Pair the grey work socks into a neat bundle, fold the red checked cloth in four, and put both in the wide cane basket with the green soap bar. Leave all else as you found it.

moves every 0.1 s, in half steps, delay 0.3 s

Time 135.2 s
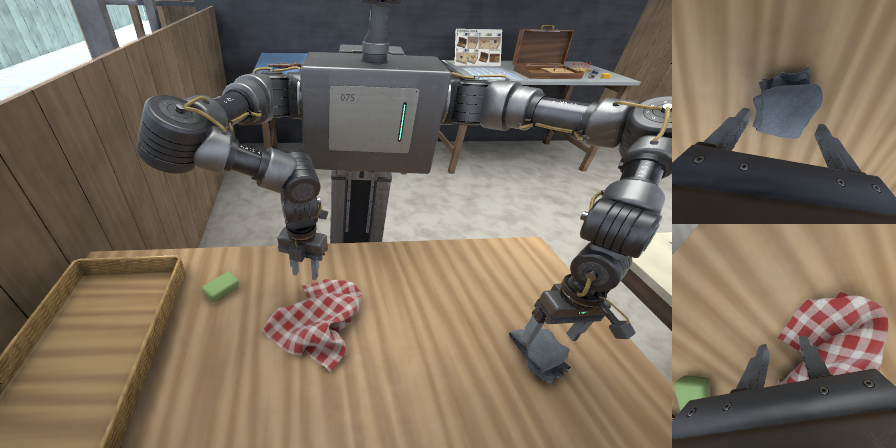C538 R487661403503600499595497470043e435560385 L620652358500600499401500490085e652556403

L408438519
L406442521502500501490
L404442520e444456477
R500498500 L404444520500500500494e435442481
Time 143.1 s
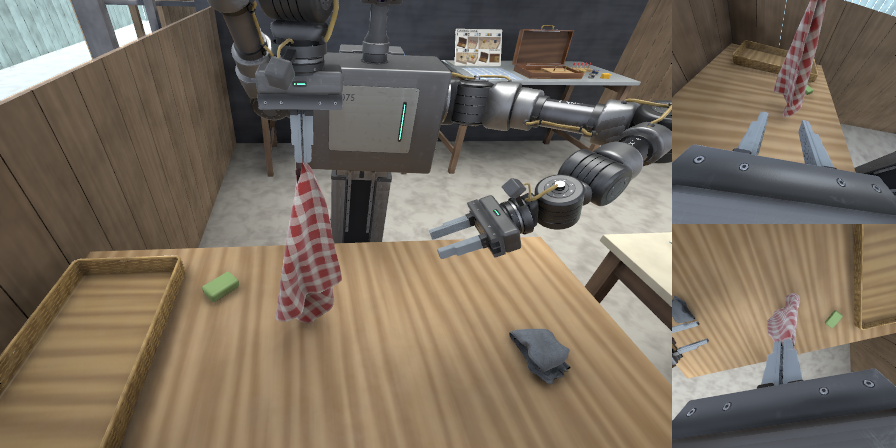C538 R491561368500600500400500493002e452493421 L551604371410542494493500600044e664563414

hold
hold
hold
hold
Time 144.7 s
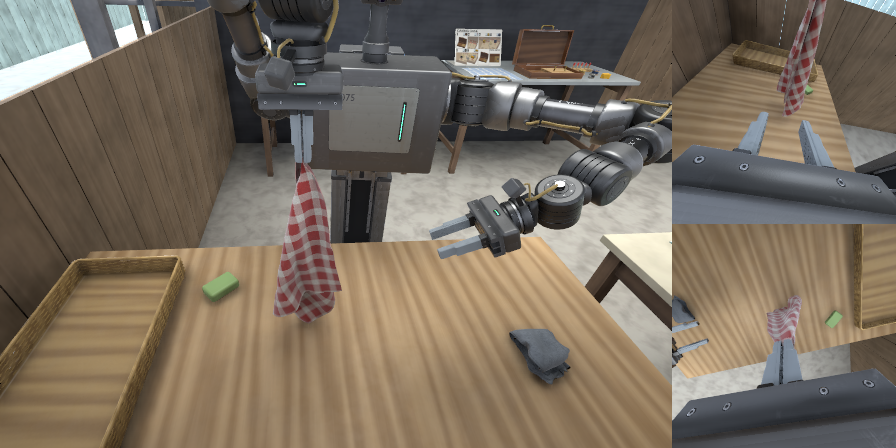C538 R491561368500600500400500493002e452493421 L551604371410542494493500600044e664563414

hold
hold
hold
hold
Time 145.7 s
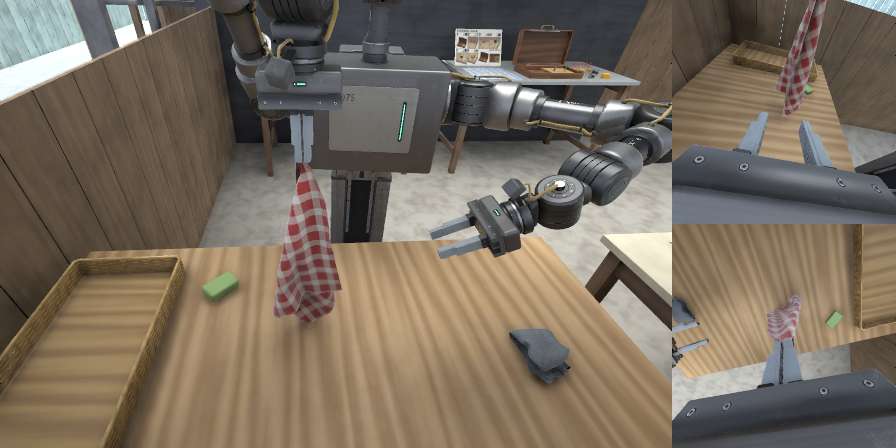C538 R491561368500600500400500493002e452493421 L551604371410542494493500600044e664563414

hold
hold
L471516501500502500500
L442536501500504500500
L415552501500506500500
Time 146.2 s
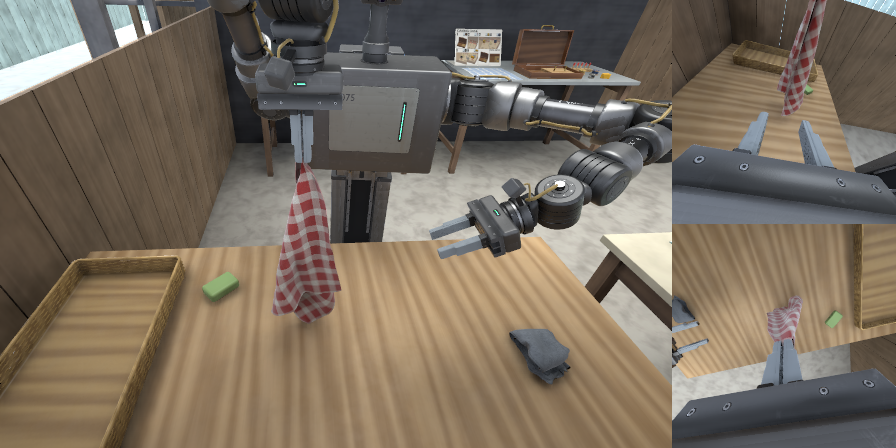C538 R491561368500600500400500493002e452493421 L551604371410542494493500600044e664563414

L405558498500506500500e431528430
L401560499500506500500e421532430
L402560501500506500500e419536438
L413554502500506500500e423540447
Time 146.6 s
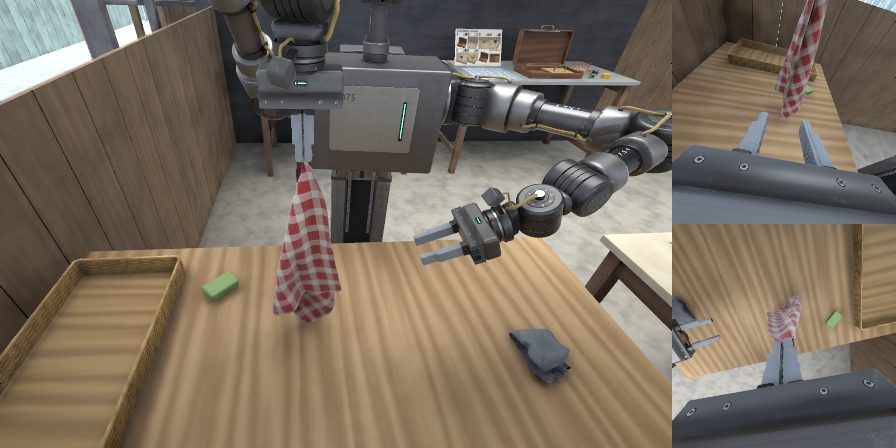C538 R492561368500600500400500493002e452493421 L540611371409542496496500600044e654567403

L427546502e433532458
L457526499500502500500e460518477
L484512500
hold
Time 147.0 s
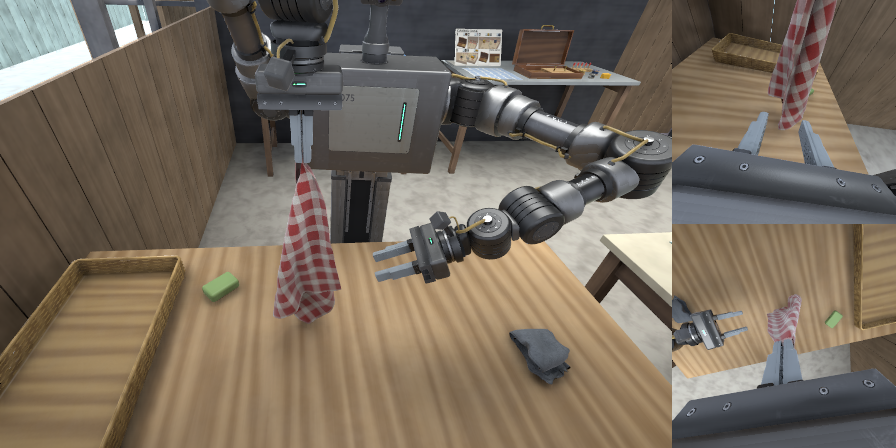C538 R491561368500600500400500493002e452493421 L519623371409542501501500600044e639574392

hold
hold
hold
hold
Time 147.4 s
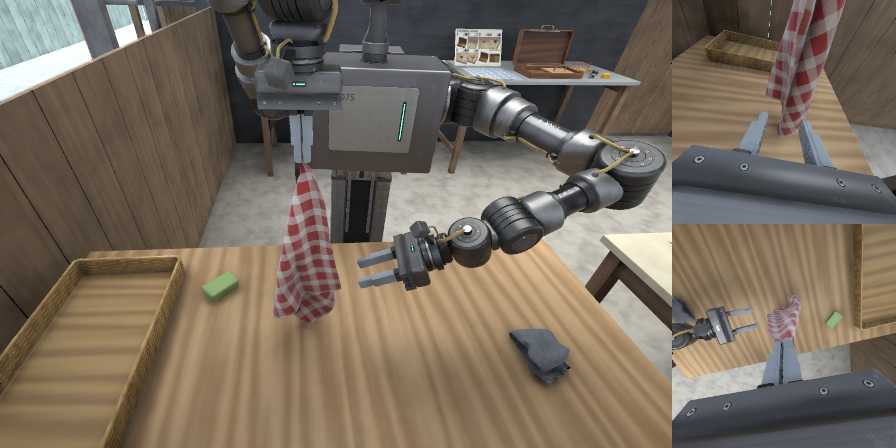C538 R491561368500600500400500493002e452493421 L517625370409542501501500600044e637575391

hold
hold
hold
hold
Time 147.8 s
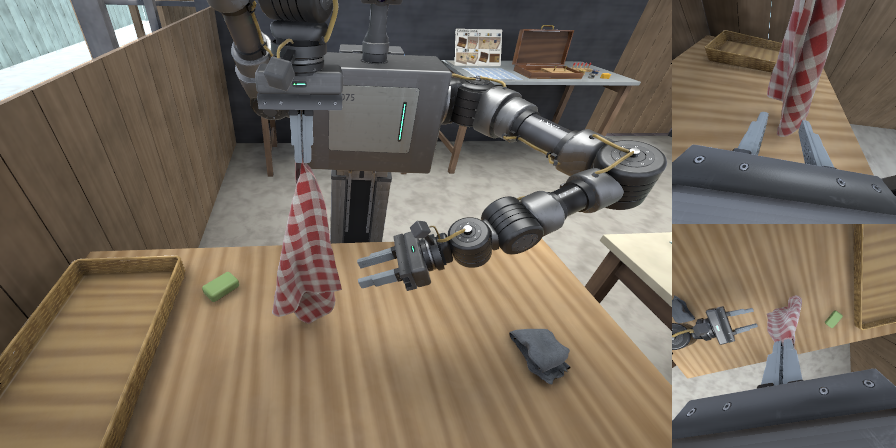C538 R491561368500600500400500493002e452493421 L517625370409542501501500600044e637575391

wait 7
L484504492500500500491
L467510483500500500490
L454516486
L453520492
L455520499
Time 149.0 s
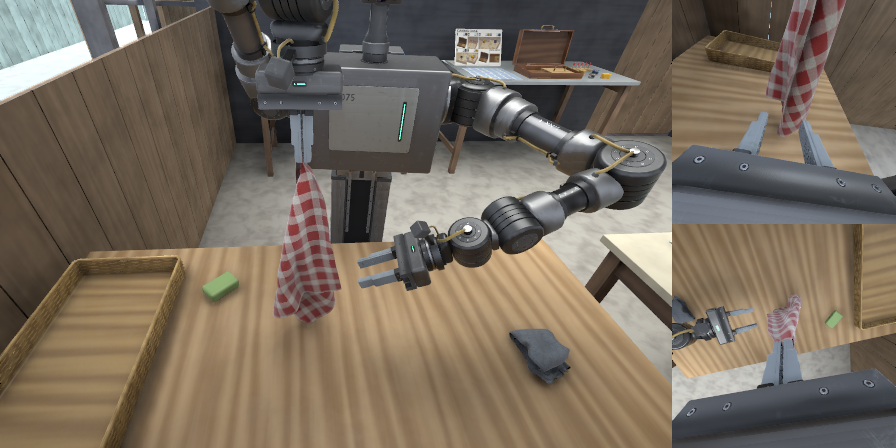C538 R492561369500600500400500493002e452493421 L515626369409542501501500600034e634576389

L463516501500500500483
L478510507
L491504510500500500480
L498500514
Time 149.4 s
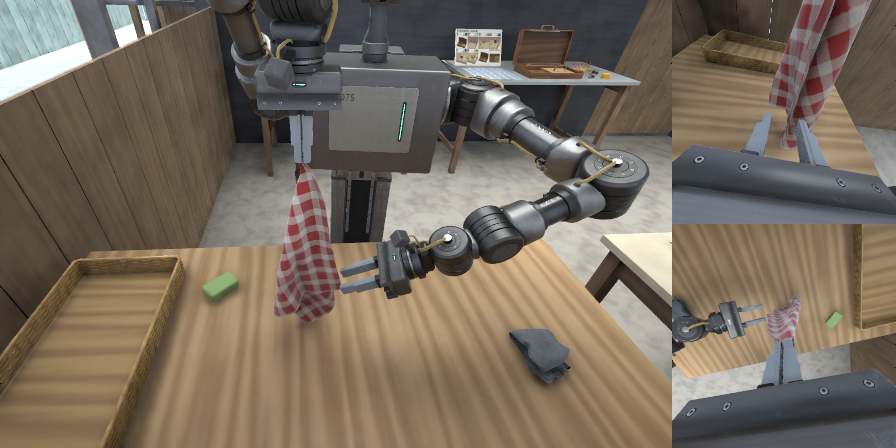C538 R491561368500600500400500493002e452493421 L507629368409542501501500600028e626580386

L500498515
hold
L501500504
hold
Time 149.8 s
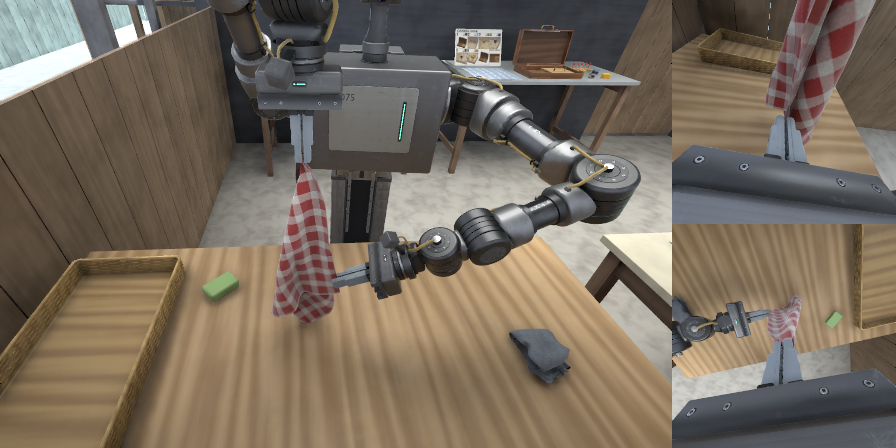C538 R491561368500600500400500493002e452493421 L505630370409542501501500600002e626580386

hold
hold
hold
hold
hold
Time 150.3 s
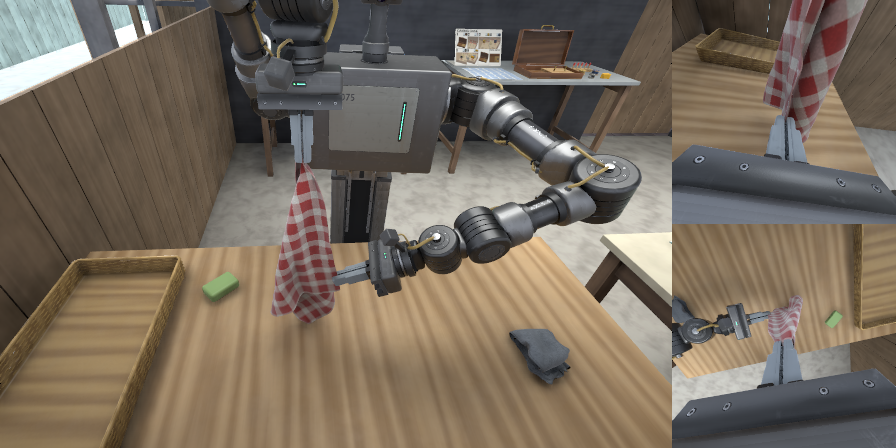C538 R491561368500600500400500493002e452493421 L505630371409542501501500600002e626580386

hold
L501498498500500500514
hold
L501500498
L498500499
L492502498
L487500501500500500484
L487502503
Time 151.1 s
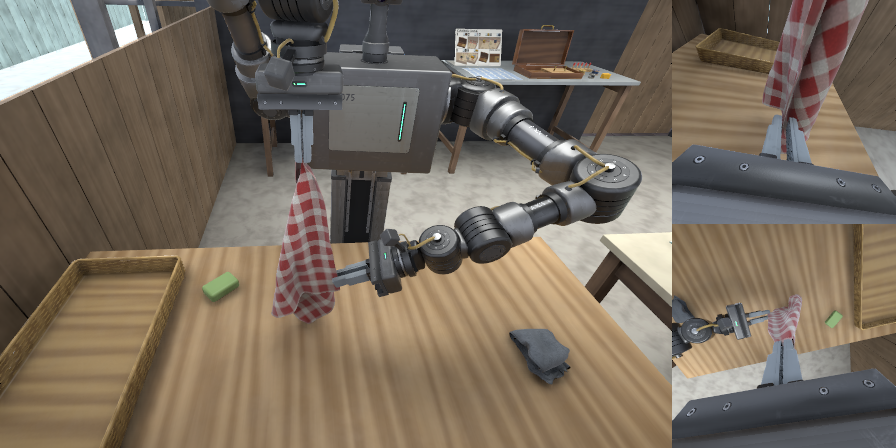C538 R491561368500600500400500493002e452493421 L505630370409542501501500600016e626580386

L491500504
L495500503
hold
hold
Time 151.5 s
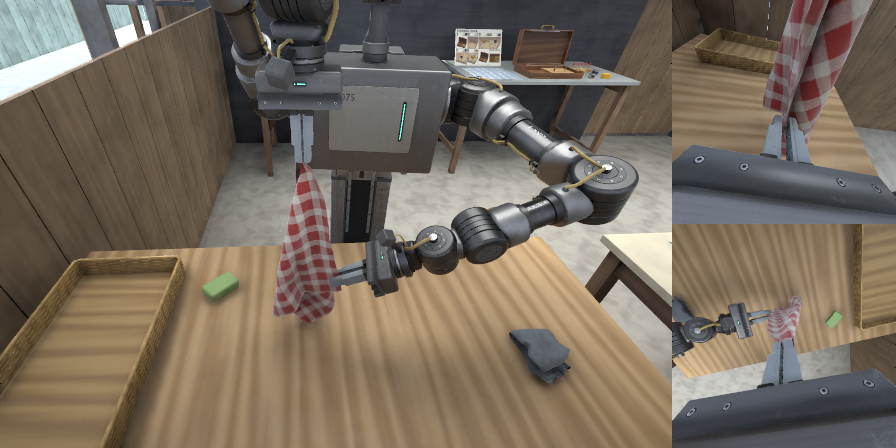C538 R491561368500600500400500493002e452493421 L503630370409542501501500600002e624581385

hold
hold
hold
hold
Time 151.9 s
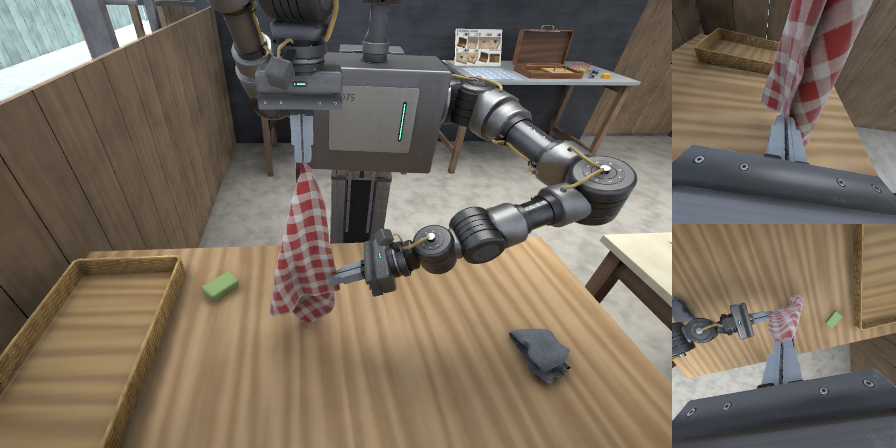C538 R491561368500600500400500493002e452493421 L502630371409542501501500600002e624581385

hold
hold
hold
hold
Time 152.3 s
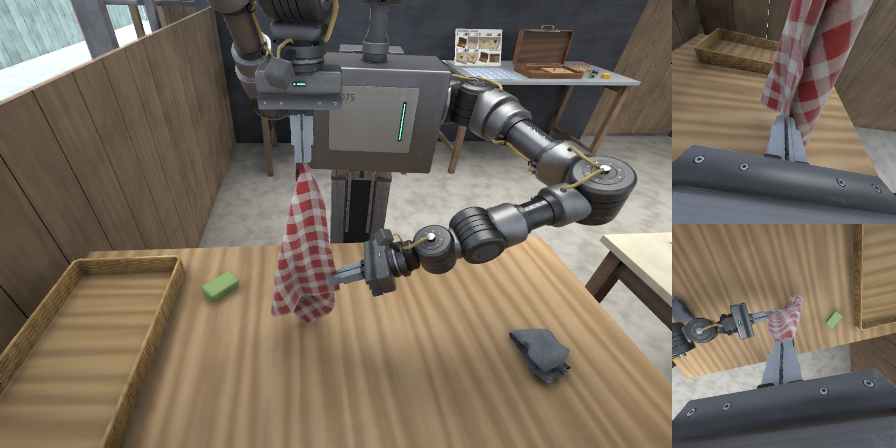C538 R491561368500600500400500493002e452493421 L502630371409542501501500600002e624581385

hold
R500512494500464500500 L515478521513494481500
R502526486500428500500 L530454543526488463500
R500534484500404500500 L541434558534482449500e489356495
R500536484500398500500e504510486 L544436563537478446500e470344503
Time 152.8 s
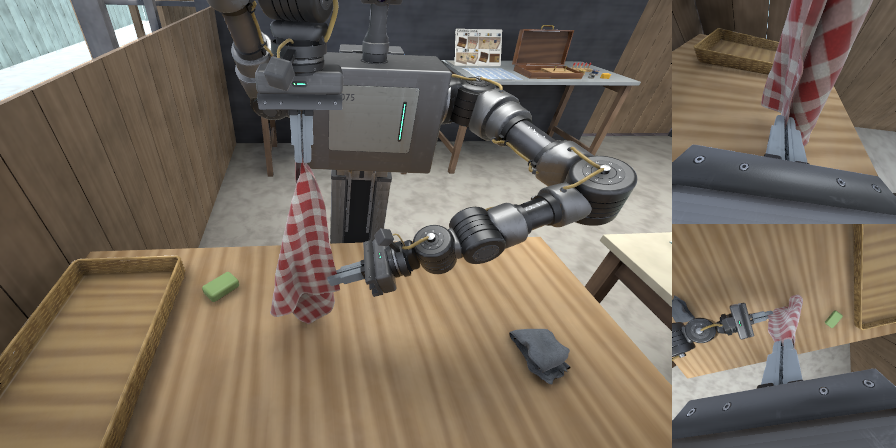C538 R491561368500600500400500492002e452493421 L502630371410543501501499600002e624579385

R501536482500394500500e502512484 L545434564536474443500e458338512
R501538480500394500500e499518479 L547438564534472443500
R501536480500394500500e499518479 L548434562532470442500
R501536482500394500500e498520477 L548434562528468441500
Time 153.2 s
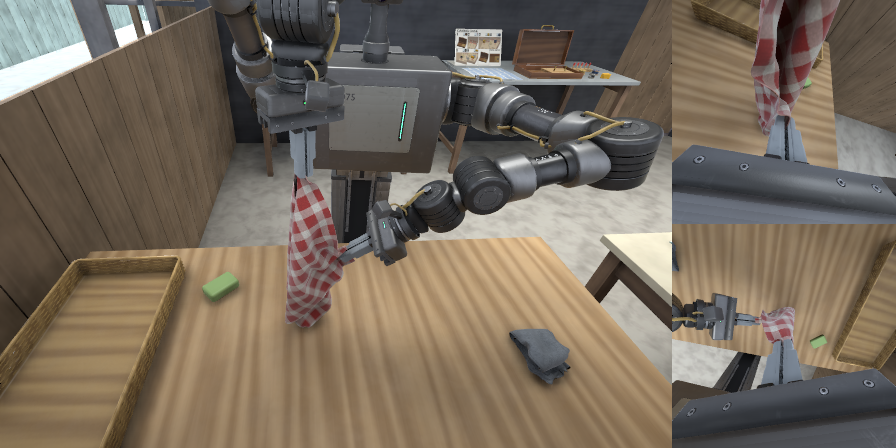C538 R492568365500600500426500433002e453494418 L510618382428569504484478596002e620550385

R501536482500394500500e501518480 L545434564524466440500
R501536482498392499500e501518480 L545434565522464440500
R503538480498392499500e500524475 L545432565518462441500
R503536480500394500500e502520478 L547432564513462441500
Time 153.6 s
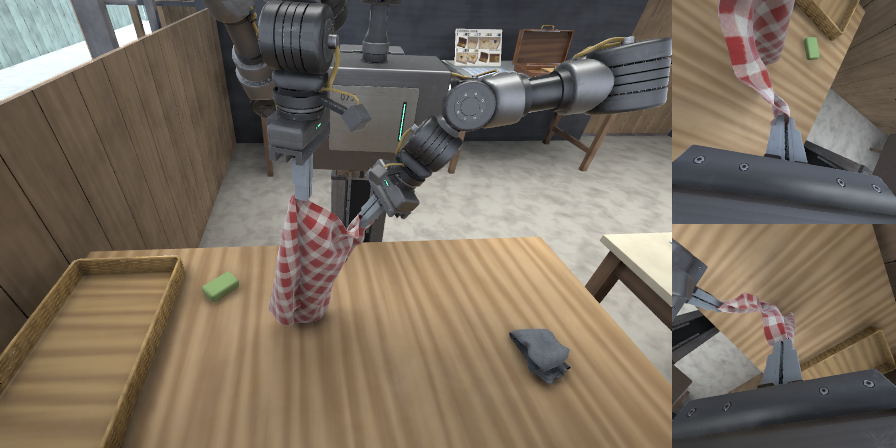C538 R492576360500600500497500400002e454498414 L521604395461592508452472583002e609524392

R503536482500398500500e510514484 L546436562509464442500
R500530484500410500500 L540444554507466448500
R501520490500440500500 L525464538505478464500
L512484518
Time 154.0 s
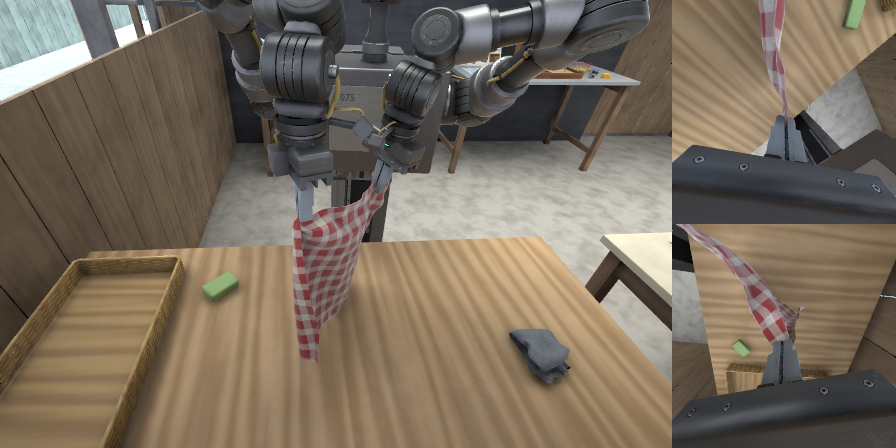C538 R492583357500600500557500418002e455502410 L528592406492599511428486568002e595505404

hold
hold
hold
hold
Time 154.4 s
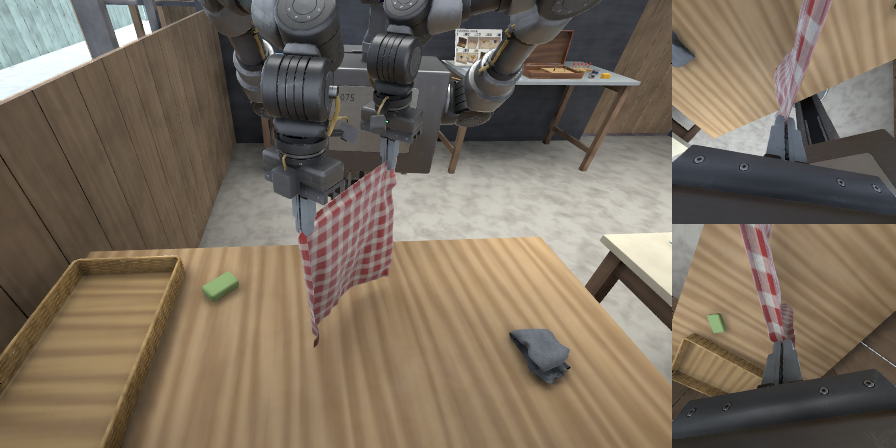C538 R493586356500600501582500443002e456502409 L532586412510599513418500558002e589501409

hold
hold
hold
hold
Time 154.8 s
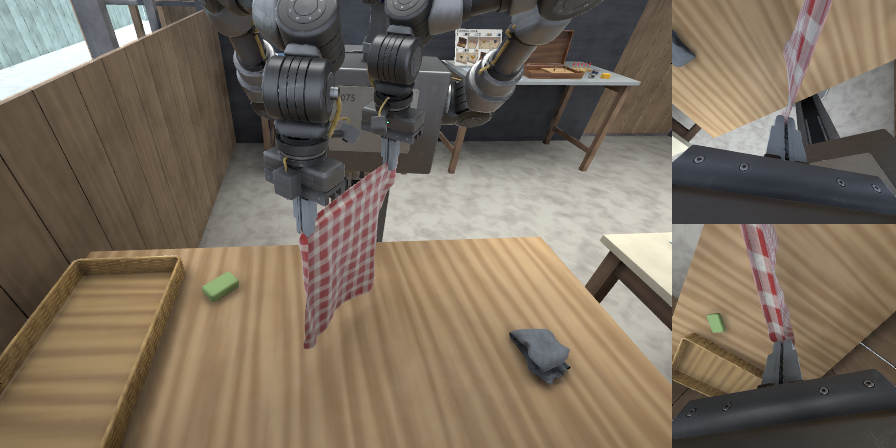C538 R493586356500600501582500443002e456502409 L532586412510599514418500558002e589501408

hold
hold
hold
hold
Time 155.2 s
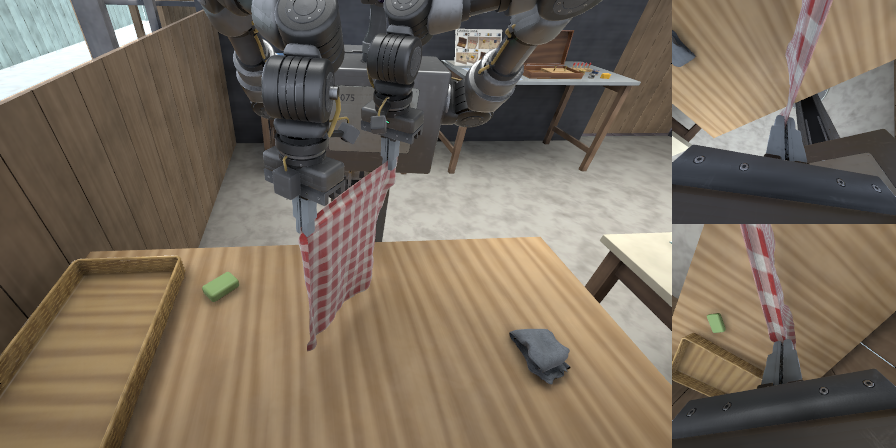C538 R493586355500600501582500443002e456502409 L532586412510599514418500558002e589501408

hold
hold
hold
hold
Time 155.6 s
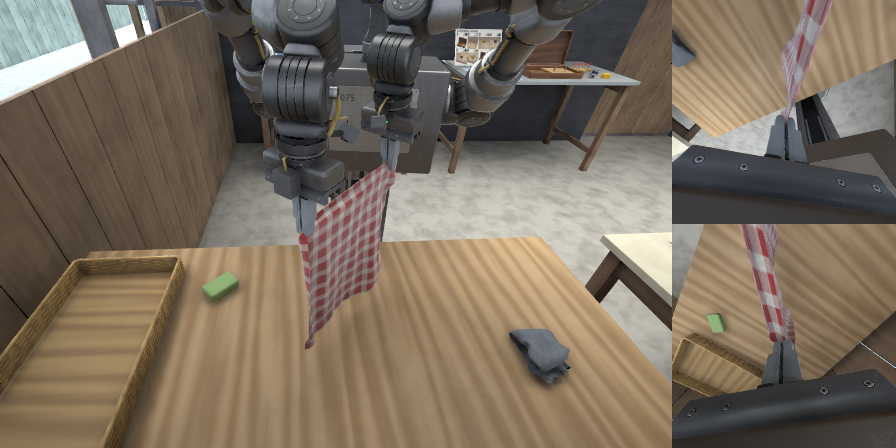C538 R493586355500600501582500443002e456502409 L532586412510599514418500558002e589501408

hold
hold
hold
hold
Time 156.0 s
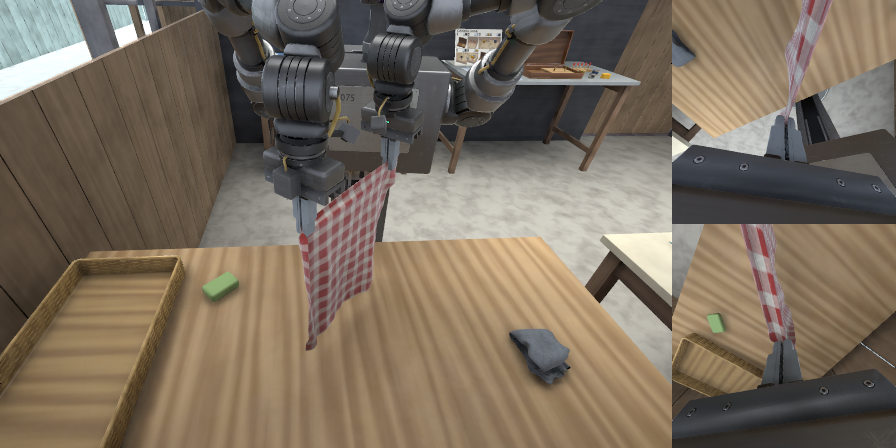C538 R493586355500600501582500443002e456502409 L532586412510599514418500558002e589501408

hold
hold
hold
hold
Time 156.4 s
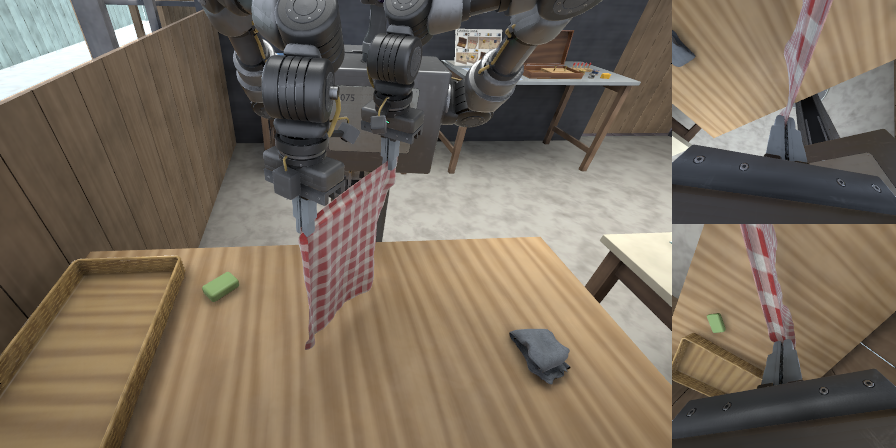C538 R493586355500600501582500443002e456502409 L532586412510599514418500558002e589501408

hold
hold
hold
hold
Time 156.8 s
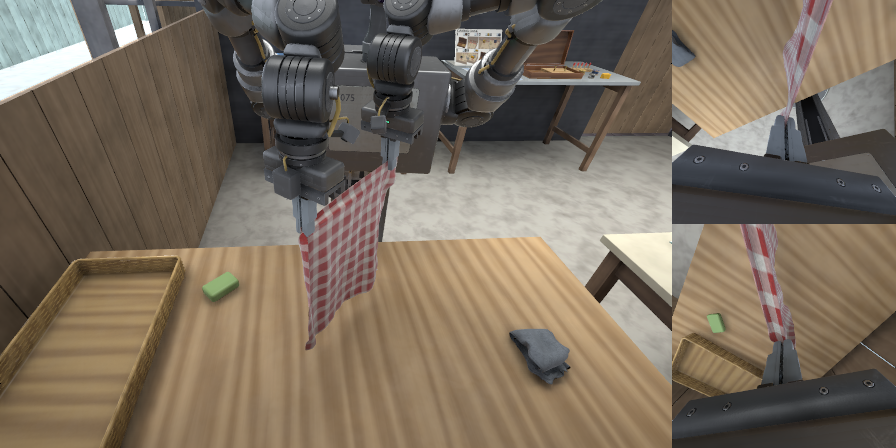C538 R493586355500600501582500443002e456502409 L532586412510599514418500558002e589501408

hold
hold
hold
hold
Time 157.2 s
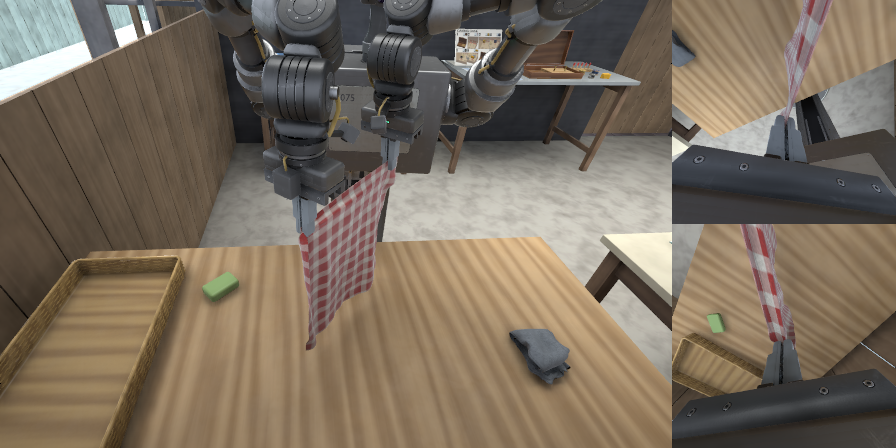C538 R493586355500600501582500443002e456502409 L532586412510599514418500558002e589501408

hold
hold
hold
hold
